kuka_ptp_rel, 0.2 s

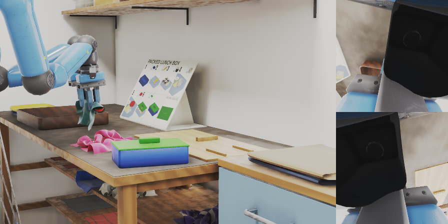R joints -35 14 101 -5 -111 -49, 452 25 108, 11 -2 -99, 99 -13 11, 15. L joints -11 6 112 0 -112 -86, 468 140 107, 11 -2 -99, -99 13 -11, 11. Torso joints 687. Base. Camera -421 -1776 344, 55 83 -13, 83 -55 -1

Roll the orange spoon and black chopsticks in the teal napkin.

R: PTP_REL {A1 1.66, A2 2.41, A3 -3.18, A4 -1.36, A5 2.49, A6 -2.41}
R: GRIP(10.3)
L: PTP_REL {A1 -0.01, A2 2.77, A3 -3.31, A4 -0.63, A5 2.98, A6 0.49}
L: GRIP(7.9)
